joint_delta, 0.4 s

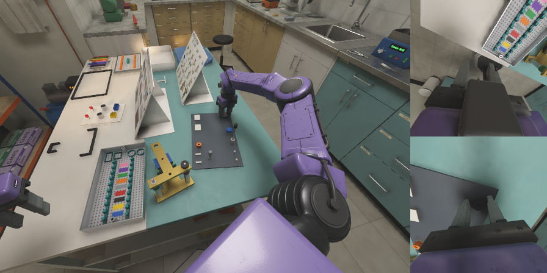R joints 108 58 43 57 93 82 -23, 549 -558 21, 0 0 -100, -17 -99 0, 39. L joints 141 43 49 111 -30 -93 70, 454 187 201, 0 0 -100, -16 -99 0, 42. Torso joints 737. Base. Head -40 49. Camera 110 -50 600, 51 -42 -75, -64 -77 0

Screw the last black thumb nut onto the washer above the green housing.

R499500500500500499500481 B500500500 E500500
